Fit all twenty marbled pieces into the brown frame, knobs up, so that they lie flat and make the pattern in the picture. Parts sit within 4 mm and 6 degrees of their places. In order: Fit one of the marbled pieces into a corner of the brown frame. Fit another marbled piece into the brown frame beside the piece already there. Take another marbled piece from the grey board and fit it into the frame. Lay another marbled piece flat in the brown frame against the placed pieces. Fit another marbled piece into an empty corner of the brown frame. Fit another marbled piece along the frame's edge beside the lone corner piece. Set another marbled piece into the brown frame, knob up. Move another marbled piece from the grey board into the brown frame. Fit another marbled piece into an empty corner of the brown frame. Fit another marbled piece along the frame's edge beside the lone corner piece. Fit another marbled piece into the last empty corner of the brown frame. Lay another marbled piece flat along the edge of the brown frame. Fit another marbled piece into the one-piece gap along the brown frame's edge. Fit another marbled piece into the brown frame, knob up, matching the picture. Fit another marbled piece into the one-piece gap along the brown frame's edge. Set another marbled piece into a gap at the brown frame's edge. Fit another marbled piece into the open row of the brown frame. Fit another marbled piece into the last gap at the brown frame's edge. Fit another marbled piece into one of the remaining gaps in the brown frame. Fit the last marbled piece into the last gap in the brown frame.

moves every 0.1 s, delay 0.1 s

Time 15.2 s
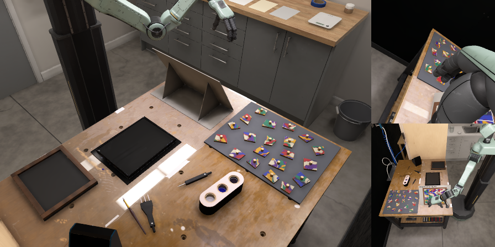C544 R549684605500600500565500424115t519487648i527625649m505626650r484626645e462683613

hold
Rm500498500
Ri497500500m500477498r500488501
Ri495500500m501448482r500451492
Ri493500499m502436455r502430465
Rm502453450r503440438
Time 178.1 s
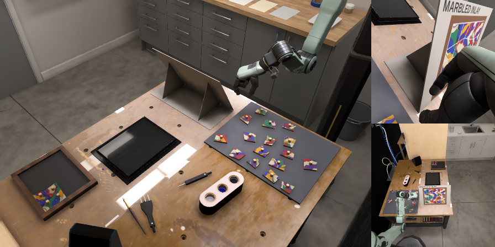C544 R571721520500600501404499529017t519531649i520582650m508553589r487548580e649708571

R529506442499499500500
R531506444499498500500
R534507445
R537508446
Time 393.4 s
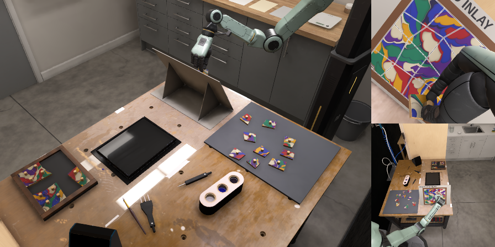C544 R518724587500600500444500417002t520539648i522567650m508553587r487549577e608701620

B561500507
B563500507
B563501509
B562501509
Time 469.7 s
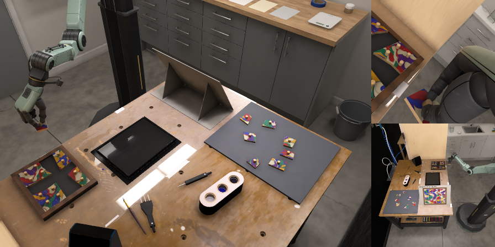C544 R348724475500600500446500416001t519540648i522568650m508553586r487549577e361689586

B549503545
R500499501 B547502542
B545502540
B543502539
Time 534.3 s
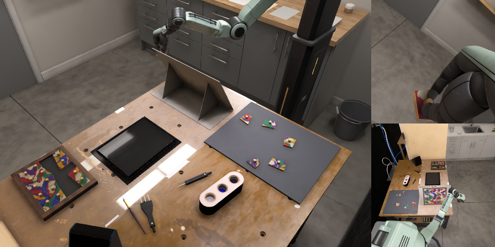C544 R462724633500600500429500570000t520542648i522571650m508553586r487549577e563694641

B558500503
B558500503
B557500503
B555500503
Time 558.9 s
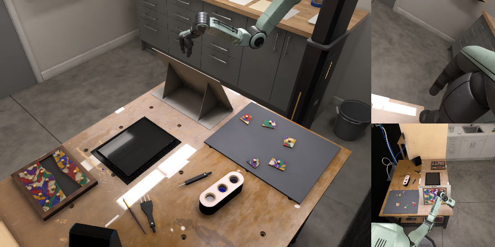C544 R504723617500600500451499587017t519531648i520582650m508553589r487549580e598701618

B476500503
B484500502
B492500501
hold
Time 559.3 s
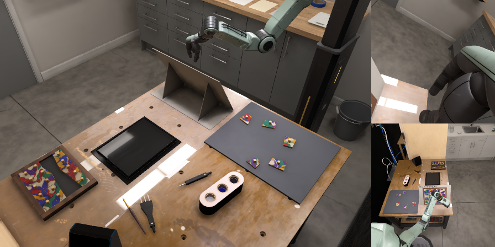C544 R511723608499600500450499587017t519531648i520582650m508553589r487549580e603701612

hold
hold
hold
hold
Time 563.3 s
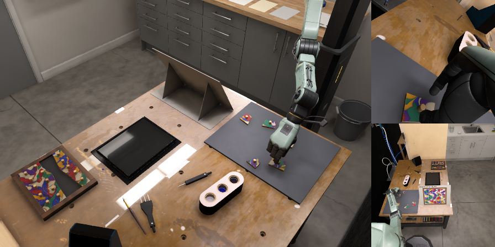C544 R597744449500600500429500430017t519531648i520582650m508553589r487549580e639683557

R499500500
hold
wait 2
R500505500t500503500i500495500
R501510501t500505500i501493500
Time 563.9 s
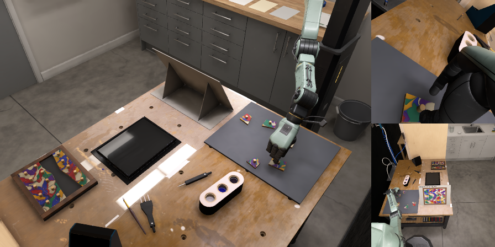C544 R597745449500600500429500430016t519531648i520581651m508553589r487549580e639682556

R501512501t500505500i501493499
R501511500t500504500i501493499
R500507500t500503500i501494500
R500504501t500504500i500496500
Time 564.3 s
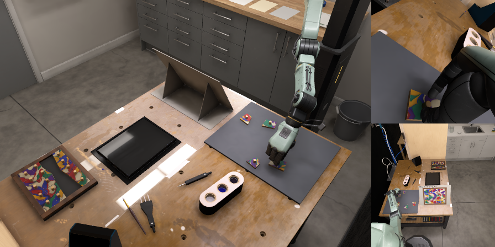C544 R598750449500600500429500430006t519537649i521572650m508553589r487549580e639682556

R500502501t500504500i500496500
Rt500504500i500495500
R500500500t500504500
Rt500501499i500499499
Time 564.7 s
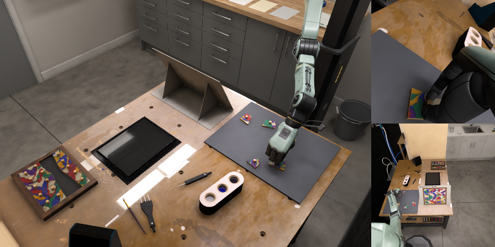C544 R598750449500600500429500430001t519540649i522568651m507553589r487549580e639682556

Rt500501499i500499499m500500499r500500498
R500499500m500500498
R500495500m500499497r500500498
R500488500
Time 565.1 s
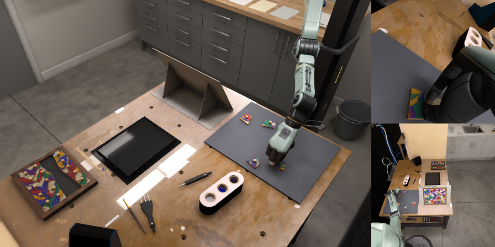C544 R597749449500600500429500430002t519540648i522569650m508553587r487549578e639682556

R500481500r500500499
R500477500
R501485500
R501495500
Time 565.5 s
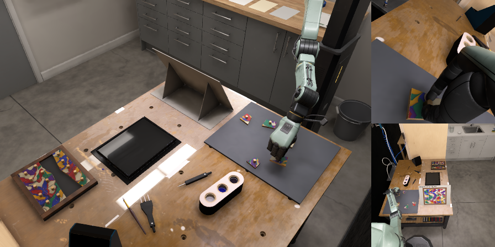C544 R598741449500600500429499430001t519540648i522569650m508552586r487549577e639683557

hold
hold
R497494507
R494487514500501500500
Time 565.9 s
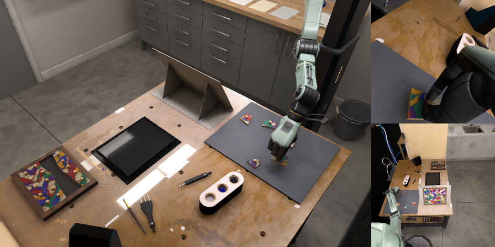C544 R597740450500600500429500430001t519540648i522569650m508552586r487549577e639684558

R491484524500503500500
R488484532500504500500
R484484540501505500500
R481483545501505500500
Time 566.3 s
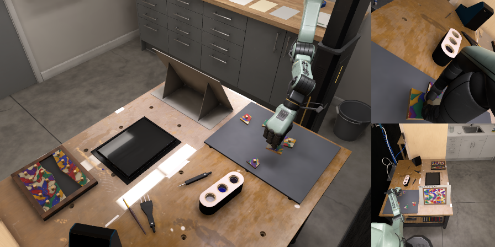C544 R592733464499600499425499434001t519540648i522569650m508552586r487549577e639694567

R480482550501506499500
R479482554501507499500
R478483555501506500500
R478484555502506500500
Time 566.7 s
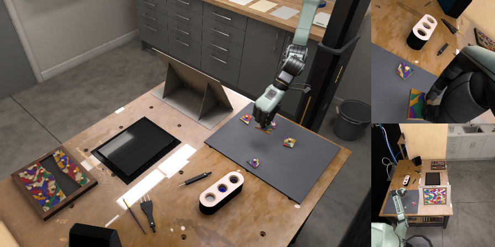C544 R583725487500600499419499441001t519540648i522568650m508552586r487549577e637704581

R476484555502507500500
R474485555501507499500
R472487554501507499500
R470489553502507500500t501502500
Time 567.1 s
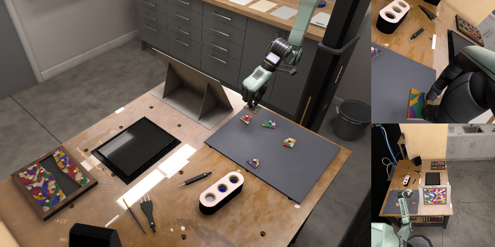C544 R572718511500600499413499450001t519540648i522568650m508552586r487549577e634709592

R468490552502507500500
R465492551501507500500
R461494548501506500500
R458496546501506500500t500501500
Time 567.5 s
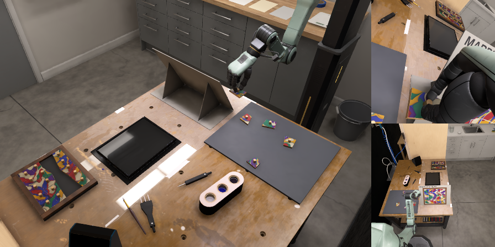C544 R556714534500600499409500459001t520540649i522569650m508552586r487549577e628710600

R456498544501506500500
R455499543501506500500
R455500542501506500500t500502499i500498499
R454502541500506501500
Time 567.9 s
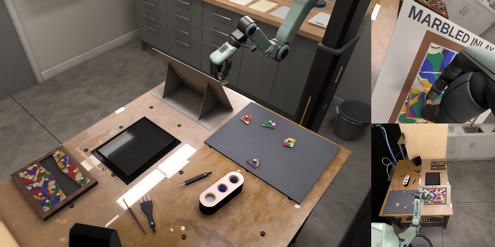C544 R536714553501600500405501467001t520540649i522568650m508552586r487549577e619709606

R454504541500506501500
R454504541500506501500t500502500
R456505541501505501500
R456505542501505501500
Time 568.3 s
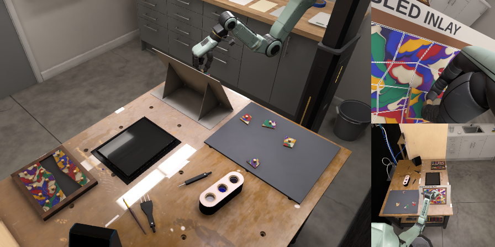C544 R516716572501600500403501475001t520540649i522568650m508552586r487549577e610705612

R456506542500505501500
R457506544500505501500
R459507545500505501500
R460507546500505501500
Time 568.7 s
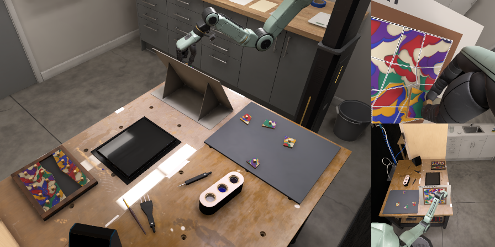C544 R496719592501600500402501483001t520540649i522568650m508552586r487549577e599700619

R461507546500505501500
R463507547500505502500
R469506541500504502500
R478504531500503501500
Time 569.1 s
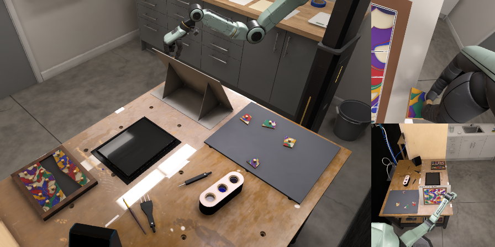C544 R480722612501600499401501489001t520540649i522568650m508552586r487549577e590693628

R488503517501502501500
R496501505
hold
hold
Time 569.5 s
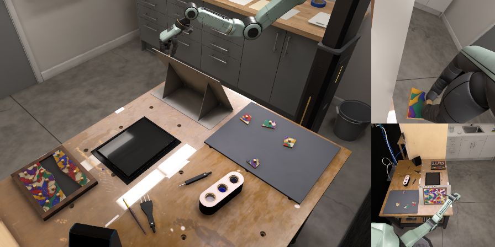C544 R477723617500600500400500491001t520540649i522568650m508552586r487549577e588691629

hold
hold
R500500501 B501500501
B506500501
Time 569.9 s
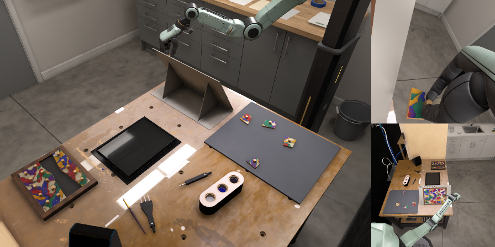C544 R477723617500600500400500491001t520540649i522568650m508552586r487549577e588692629

B514500500
B522500500
B531500500
B538500500
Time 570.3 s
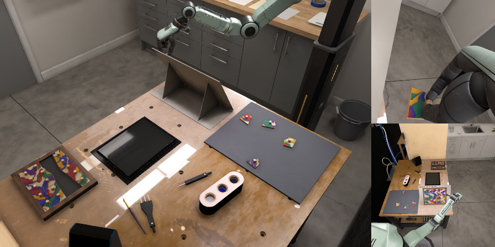C544 R470723623500600501400500491001t520540649i522568650m508552586r487549577e582692636

B545500500
B550500500
B554500501
B557500501
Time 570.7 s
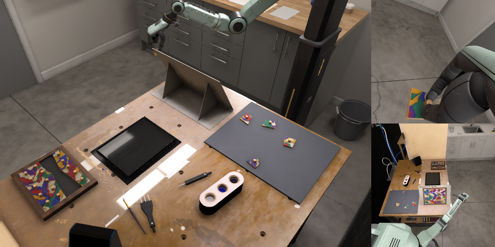C544 R455723638500600500400500491001t520540649i522568650m508552586r487549577e566692651

B559500501
B560500500
B559500500
B557500500
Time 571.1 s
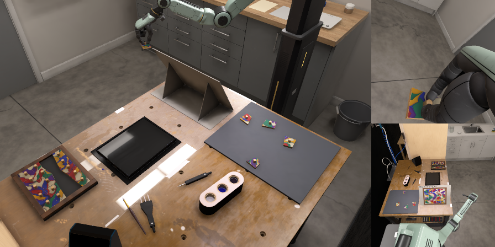C544 R435723657500600500400500491001t520540649i522568650m508552586r487549577e547692670

B554500501
B549500501
B543500500
B537500500
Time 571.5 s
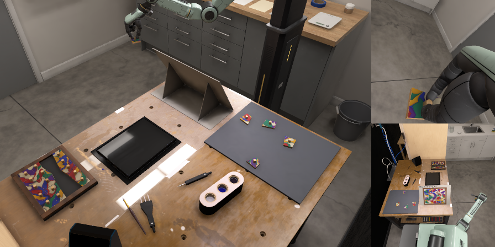C544 R419723672500600500400500491001t520540649i522568650m508552586r487549577e531692685

B530500500
B522500500
B513500500
hold
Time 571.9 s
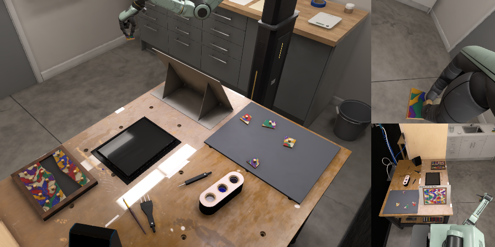C544 R412723680500600500400500491001t520540649i522568650m508552586r487549577e524692692

B502500502
B504500505
B507500507
B511500510
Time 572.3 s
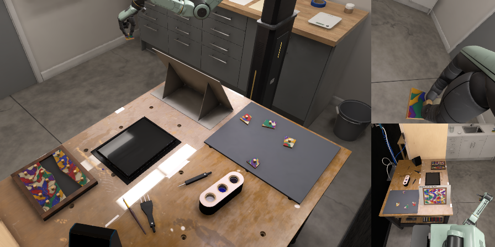C544 R411723678500600500401500489001t520540649i522568650m508552586r487549577e522692693

B514500513
R500500500 B517500515
B519500518
B522501521
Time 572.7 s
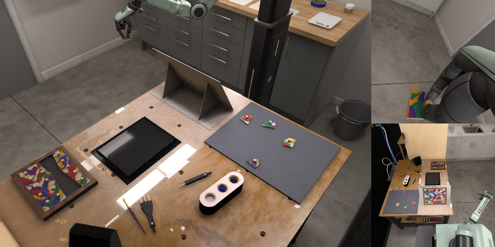C544 R406723674500600500401500485001t520540649i522568650m508552586r487549577e516692694

R500500500 B526501523
B529501524
R499501500 B531501527
B533501530
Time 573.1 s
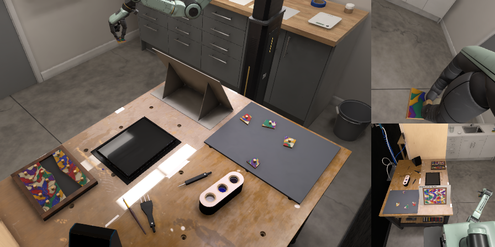C544 R398723666500600500403500477001t520540649i522568650m508552586r487549577e507692694

B536501532
B539501534
B542501537
B544502539
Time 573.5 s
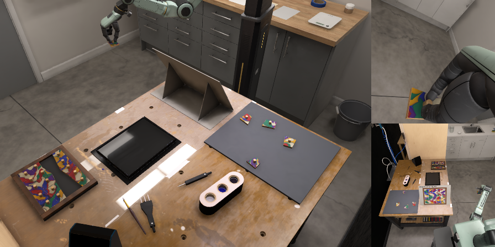C544 R388723655500600500406500467001t520540649i522568650m508552586r487549577e493692695

B546502542
B548502542
B550502544
R500500500 B552502546
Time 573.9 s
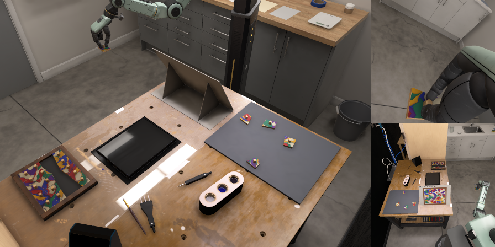C544 R378723639500600500411500454001t520540649i522568650m508552586r487549577e476692693

B554503548
B556503550
B557503550
B558503551
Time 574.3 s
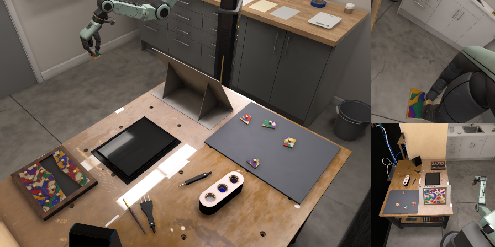C544 R369723619500600500419500441001t520540649i522568650m508552586r487549577e457692688

B560503553
B562503554
B563503555
B563504557
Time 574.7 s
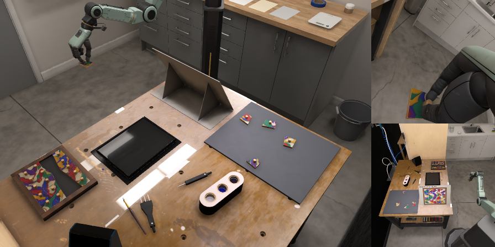C544 R362723597500600500431500428001t520540649i522568650m508552586r487549577e437692679

R500500499 B564504558
B565504556
B566504557
B566504558
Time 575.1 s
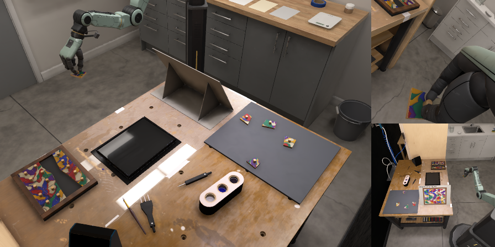C544 R360723570500600500445500416001t520540649i522568650m508552586r487549577e418692666

B566504557
B567504558
B567504559
B566504559
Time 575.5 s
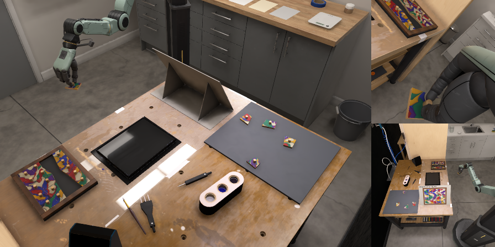C544 R361723545500600500462500408001t520540649i522568650m508552586r487549577e402692649

B566504558
R501500500 B566504558
B565504557
B564504556
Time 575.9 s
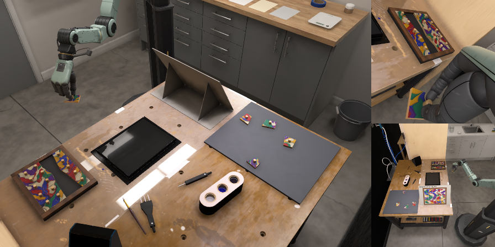C544 R368723520500600500480500402001t520540649i522568650m508552586r487549577e389692630

B563504555
B563504554
B562504553
B560504551
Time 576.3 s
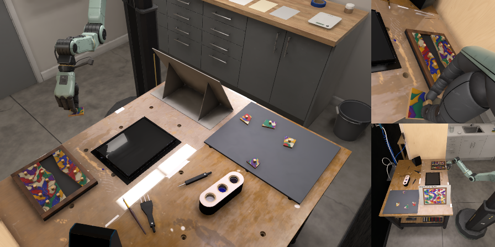C544 R380723497500600500498500400001t520540649i522568650m508552586r487549577e380692609

B559503550
B558503547
B556503547
R500500500 B554503546
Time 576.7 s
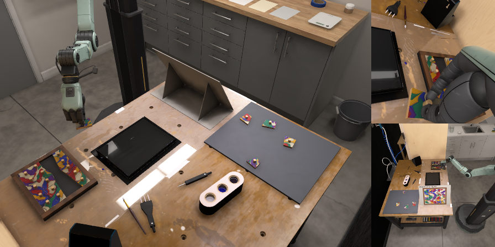C544 R393723479500600500514500401001t520540649i522568650m508552586r487549577e375692589

B553502543
B551502541
B548502541
B546502539
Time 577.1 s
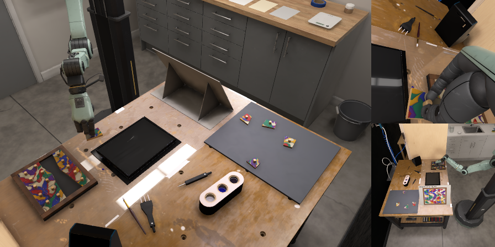C544 R407723464500600500528500404001t520540649i522568650m508552586r487549577e373692571

B544502536
B542501534
B540501531
R499500500 B537501531
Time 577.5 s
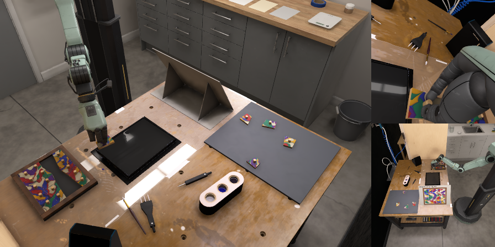C544 R420723454500600500539500408001t520540649i522568650m508552586r487549577e374692556

B534501529
B532501526
R500499501 B529501523
B526500521
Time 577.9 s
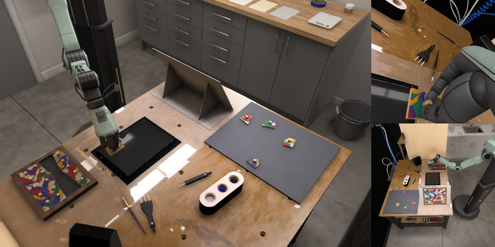C544 R431723447500600500548500412001t520540649i522568650m508552586r487549577e375692545

B524500518
B521500518
R499499500 B517500516
B515500513
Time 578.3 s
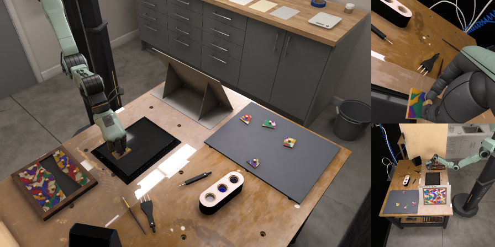C544 R437723443500600500552500415001t520540649i522568650m508552586r487549577e377692537

B512500511
R500500500 B509500509
B506500507
hold
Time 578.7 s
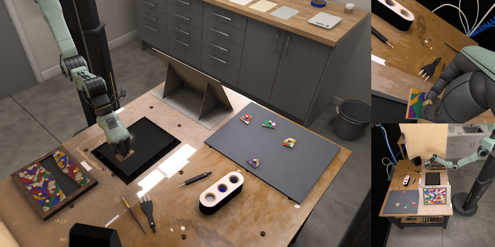C544 R440723441500600500554500416001t520540649i522568650m508552586r487549577e377692534

hold
R498499500 B500500500
R488501493
R475504485
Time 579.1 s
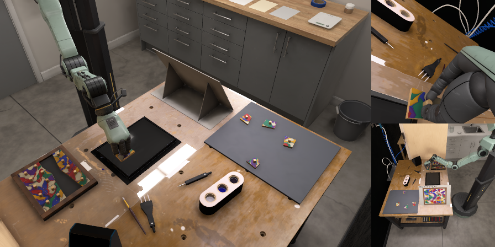C544 R438723440499600500554500416001t520540649i522568650m508552586r487549577e376692533

R460507477
R449509473
R443511473
R442513475
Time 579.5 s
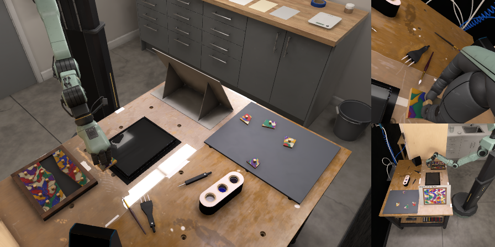C544 R417727429500600500554500416001t520540649i522568650m508552586r487549577e366692529

R442515478
R444518480
R452523484
R462527489
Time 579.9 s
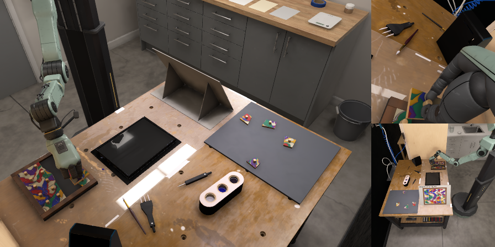C544 R393736420500600500554500416001t520540649i522568650m508552586r487549577e354692525

R478528494
R493524498
R500513500
R501503501
